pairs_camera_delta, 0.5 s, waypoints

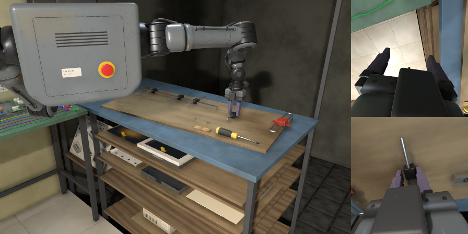R 302 -25 1455, 1 93 38, -81 -21 54, 35. L -497 -79 1464, 0 93 38, 93 -14 33, 94. Base. Camera 568, 0 -93 -38

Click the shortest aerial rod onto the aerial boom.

R: position x=+0 y=-8 z=-3 grip=-35 | base forward=+0 left=+0 turn_left=+0.0
